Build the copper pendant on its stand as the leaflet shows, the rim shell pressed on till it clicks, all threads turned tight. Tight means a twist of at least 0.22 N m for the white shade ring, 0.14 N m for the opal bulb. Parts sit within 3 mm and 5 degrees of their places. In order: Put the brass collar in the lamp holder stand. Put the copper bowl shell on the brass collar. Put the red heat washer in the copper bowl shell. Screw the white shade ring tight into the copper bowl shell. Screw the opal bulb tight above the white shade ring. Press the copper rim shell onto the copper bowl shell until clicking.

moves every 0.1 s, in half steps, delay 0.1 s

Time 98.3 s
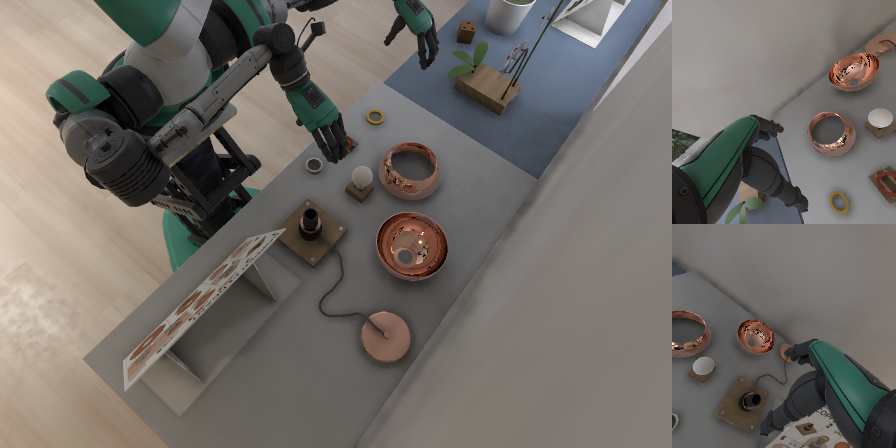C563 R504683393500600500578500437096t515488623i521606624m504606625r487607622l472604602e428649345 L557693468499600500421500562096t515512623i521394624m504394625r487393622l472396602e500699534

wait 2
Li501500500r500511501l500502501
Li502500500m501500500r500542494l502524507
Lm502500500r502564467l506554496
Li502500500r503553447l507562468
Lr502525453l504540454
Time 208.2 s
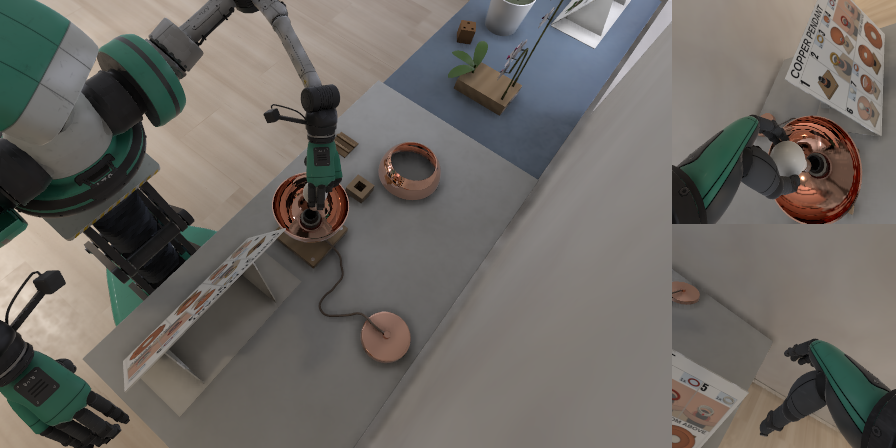C563 R421680265500600500578500437096t515488623i521606624m504606625r487607622l472604602e326670272 L502719380499600503488497599051t515485624i524420625m506419625r490457556l478459551e460656474

L495506495
hold
L500500500498500500500
hold
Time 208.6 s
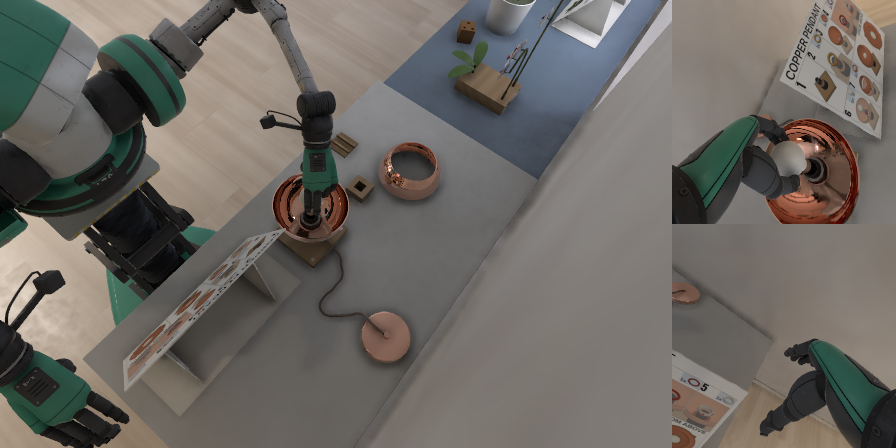C563 R421679265500600500578500437096t515488623i521606624m504606625r487607622l472604602e326670272 L500721378499600503488497599051t515485624i524420625m506419625r490457556l478459551e460655473

L500504502
L499512504500502502500t502482497m499510498l500499500
L499520506
L501524504
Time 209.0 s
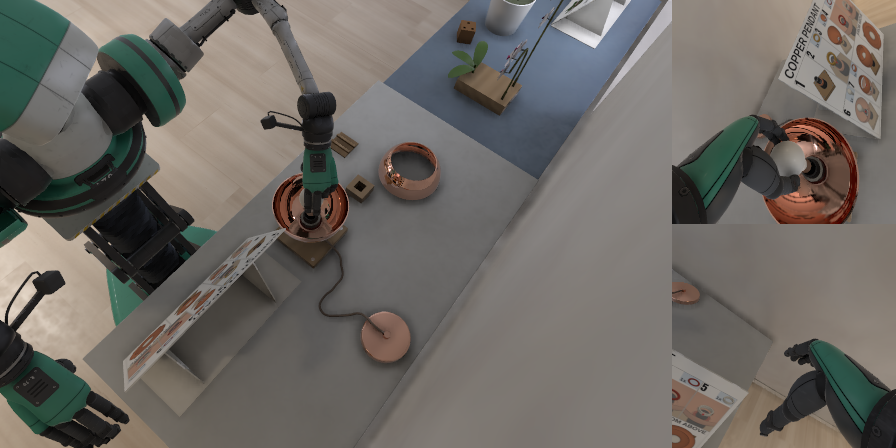C563 R421679265500600500578500437096t515488623i521606624m504606625r487607622l472604602e326670272 L500722379498600503489497599051t515485624i524420625m506419625r490457556l478458551e460656473

L500524502
L498524500
L498520500
hold
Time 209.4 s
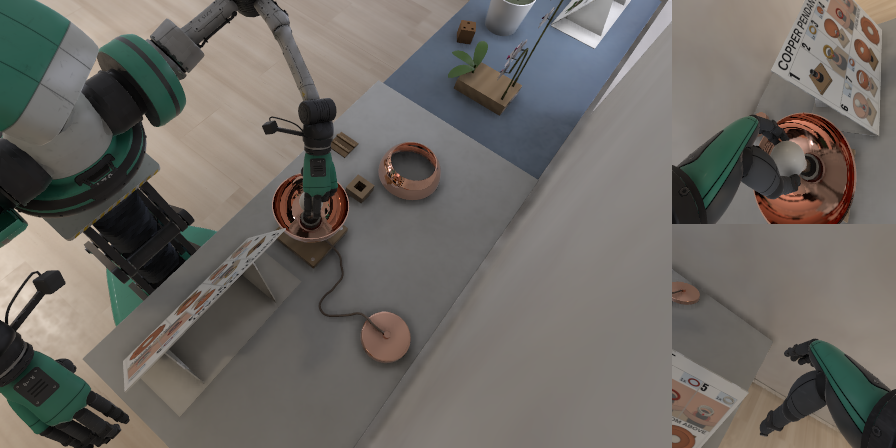C563 R421679265500600500578500437096t515488623i521606624m504606625r487607622l472604602e326670272 L500727379498600503489497599051t516485624i523420625m505419625r490457556l478458551e461657473

hold
hold
Lt500481497i500507499m501508499
L500502500502506500500
L500504500502544500500
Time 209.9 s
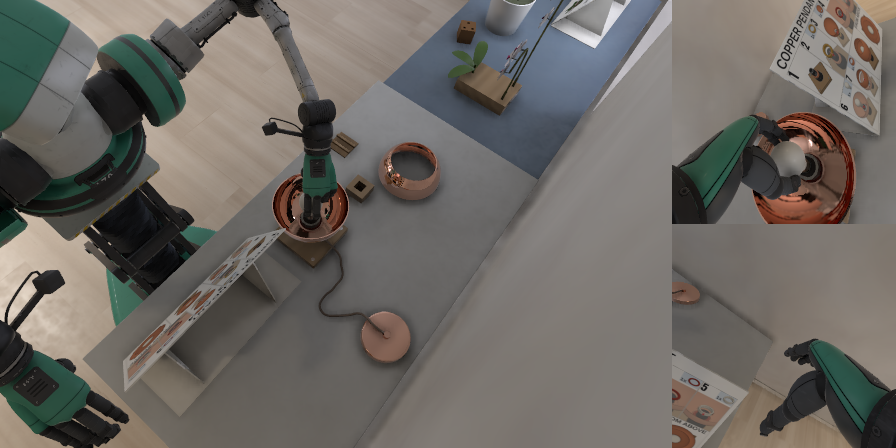C563 R421679265500600500578500437096t515488623i521606624m504606625r487607622l472604602e326670272 L500728379498600502489498599051t516486624i524421625m506420625r490457556l478458551e461658473

L500504500502588500500
L502504500502614502500
L500504498502620500500
L500504498500620500500
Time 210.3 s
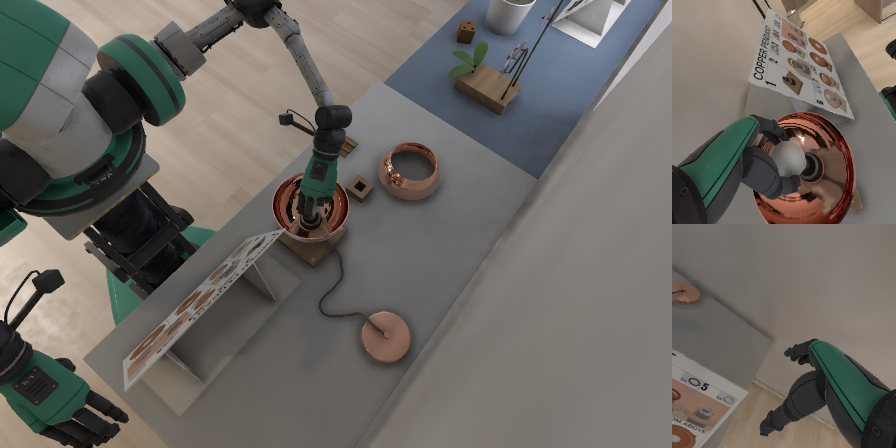C563 R421679265500600500578500437096t515488623i521606624m504606625r487607622l472604602e326670272 L500728380500600504536496593051t515486624i524421625m506420625r490457556l478458551e468661466

L498504498500620500500
L498504498500620502500e534498394
L498504498500620500500
L498504498502620500500
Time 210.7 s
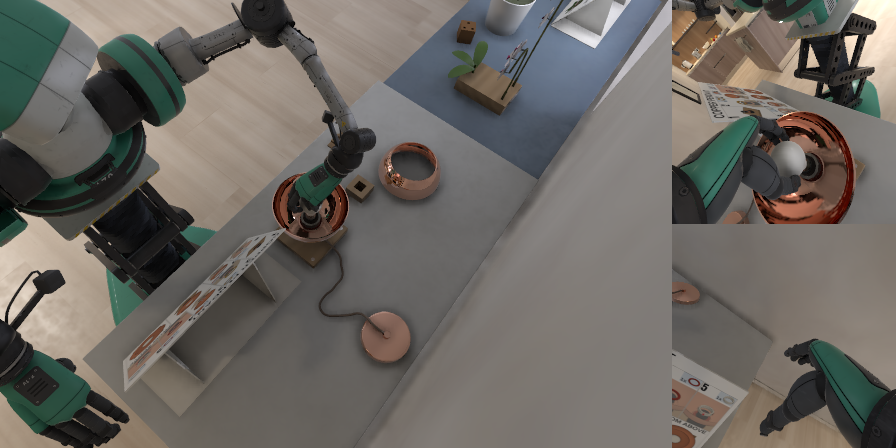C563 R421679265500600500578500437096t515488623i521606624m504606625r487607622l472604602e326670272 L500728380503600503593496538051t516486624i524421625m506420625r490457556l478458551e475658447

L498504498502620498500
L498504498502620500500e503496435
L498504498502620500500
L496504499502622500500
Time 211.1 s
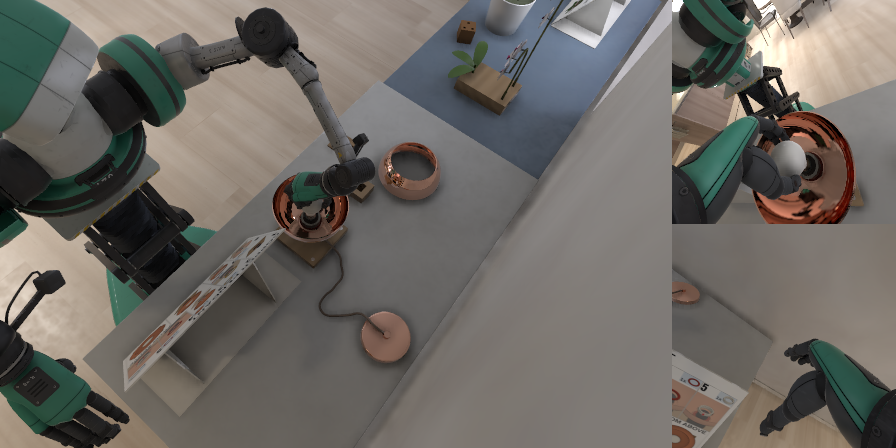C563 R421679265500600500578500437096t515488623i521606624m504606625r487607622l472604602e326670272 L501728380504600500591496459051t516486624i524421625m506420625r490457556l478458551e477657432

L496504499500622498500
L496504499500620498500t498481497e492482503
L498504498500620498500
L498504500500620500500
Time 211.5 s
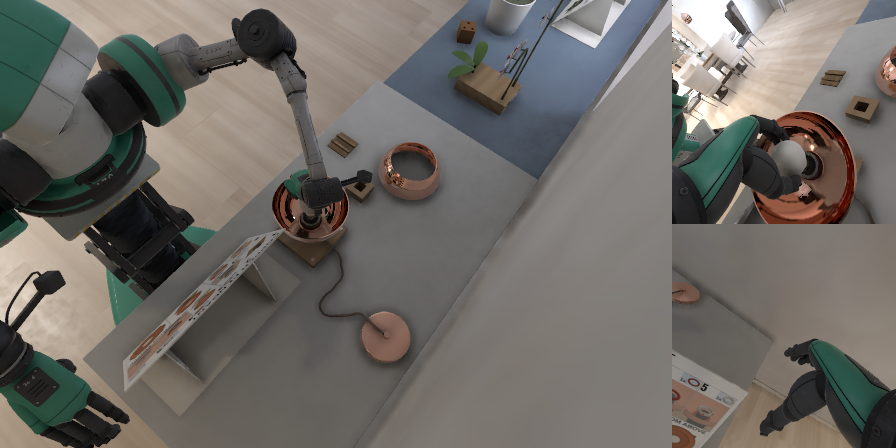C563 R421679265500600500578500437096t515488623i521606624m504606625r487607622l472604602e326670272 L501728379503600497532496405051t517486624i525421625m507420625r490457556l478458551e476654428

L498502500500620500500e490484546
L498502500500620500500
L498502500500620498500
L498502500500620498500e489514590
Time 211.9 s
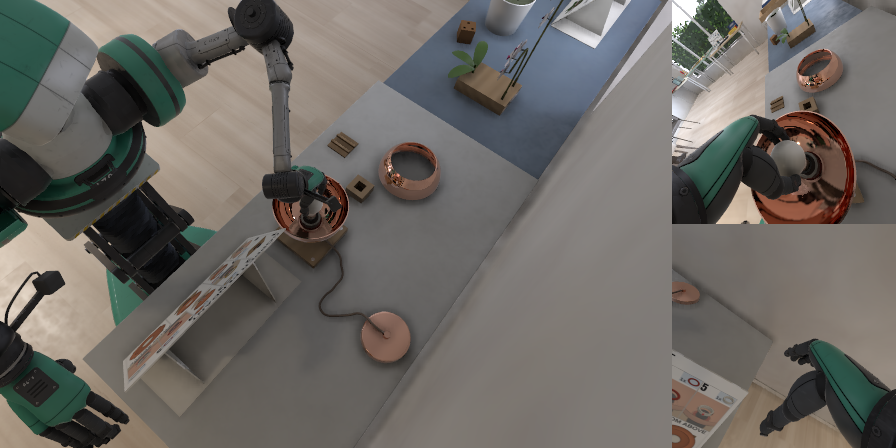C563 R421680265500600500578500437096t515488623i521606624m504606625r487607622l472604602e326670272 L501728379500600496453496412051t516486624i524420625m506420625r490457556l478458551e474651437

L498502500500620498500
L498502500500620500500
L498500500500612500500
L498500502498574498500
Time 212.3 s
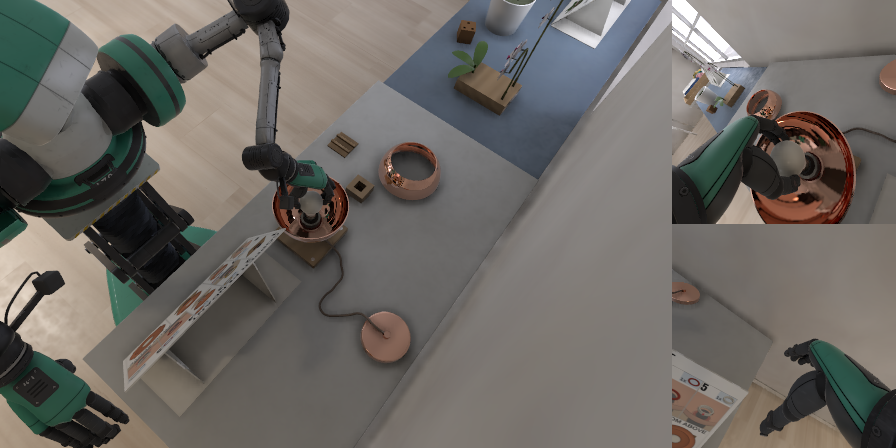C563 R421679265500600500578500437096t515488623i521606624m504606625r487607622l472604602e326670272 L501728379497600497404496474051t515486624i524420625m506420625r490457556l478458551e471655456

L498500502498532498500
hold
hold
hold
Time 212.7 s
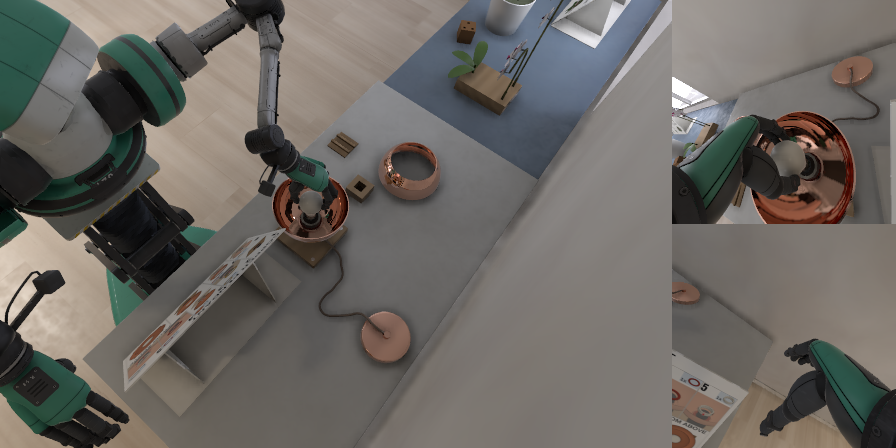C563 R421679265500600500578500437096t515488623i521606624m504606625r487607622l472604602e326670272 L500728379497600498400497507051t515485624i524420625m506419625r490457556l478458551e468661465

Lt500491499i499504500m500505499
Lt501500500i500501500m500501500
L498500500500498502500t500501500i500499500m500499500
Lt500502500i500498500m500499500
L500500500500498500500t500502500i500498500m500498500
L500500502500490500500t500503500i500498500m500498500e503498494
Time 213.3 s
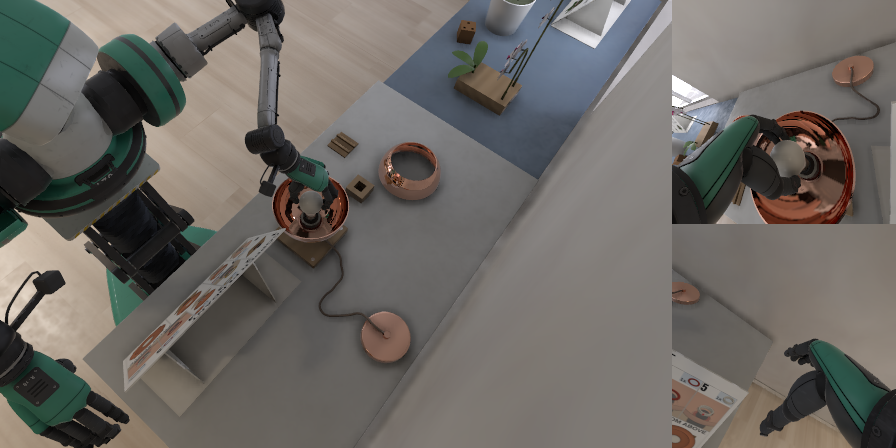C563 R421679265500600500578500437096t515488623i521606624m504606625r487607622l472604602e326670272 L500728379496600498400496506054t515487624i525418625m506417625r490457556l478458551e468661465

L500500502500456500500t500506500i500495500m500494500r500502503l500502503e512474456
L500500500502416500500i499496500m500496500r500503504l500501503
L497502496502392500500m500498500r500502506l501502506e525448387
L497500496502384500500t500501500l501501503
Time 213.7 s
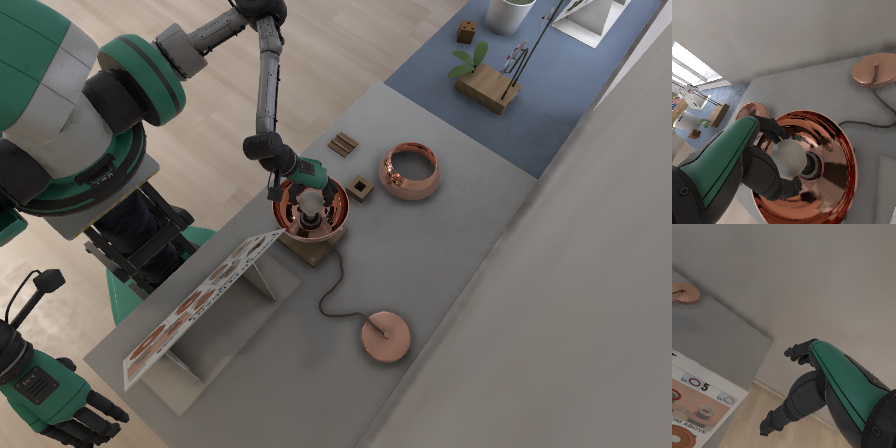C563 R421679265500600500578500437096t515488623i521606624m504606625r487607622l472604602e326670272 L500728380497600497403496478064t515492624i525414625m507413625r490459558l478459553e470656458

L498500498502382502500r500500502
L500500500502380502500r500500502l500500502e514496409
L500500500502380502500r500500502
L500500500502380502500
